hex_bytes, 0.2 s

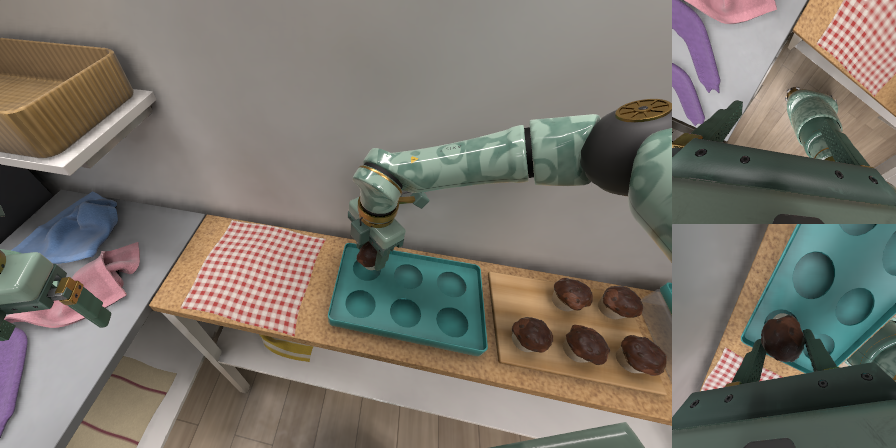R 71 537 372, 0 100 0, 54 0 -84, 53. L -369 397 165, 0 100 0, 99 0 15, 110. Base. Head -8 50. Camera 623, 0 77 64, 100 0 0

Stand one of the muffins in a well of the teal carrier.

80B7D58EF800800800881800800800800800800000800800800800800
